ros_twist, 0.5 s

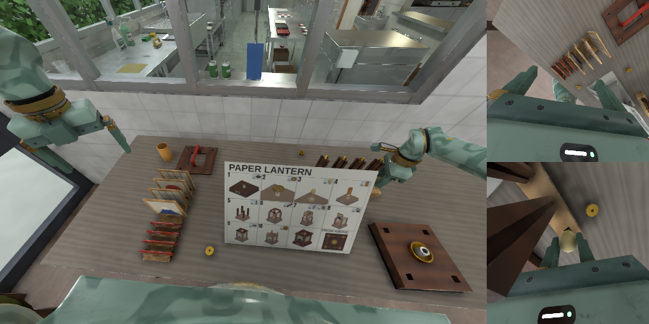R 516 -487 890, 0 -1 -100, 94 -34 1, 31. L 349 364 1136, 0 0 -100, 57 -82 0, 110. Base. Camera 127 6 1417, 64 5 -77, 8 -100 0

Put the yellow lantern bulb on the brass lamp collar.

right_twist: {linear: {x: -0.110, y: -0.021, z: 0.089}, angular: {x: 0.00, y: 0.01, z: 0.34}}
right_gripper: {position: 0.026}
left_twist: {linear: {x: 0.000, y: 0.000, z: 0.000}, angular: {x: 0.00, y: 0.00, z: 0.00}}
left_gripper: {position: 0.110}
cmd_vel: {linear: {x: 0.000, y: 0.000}, angular: {z: 0.000}}
